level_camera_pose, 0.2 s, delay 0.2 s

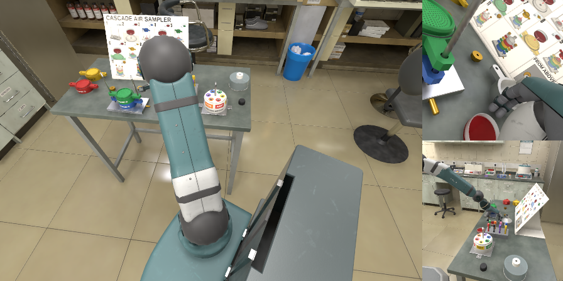R -231 599 725, 0 100 0, -32 0 95, 67, tips 15 6 125, 21 88 126, 4 88 126. Base. Head -60 52. Camera 1422, 0 79 62, 100 0 0
R442650431500600500468500595067t500500500i500500500m500500500 B500500500 E500500

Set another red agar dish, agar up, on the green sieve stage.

R442651431500600500468500595066t500502500i500499500m500498500
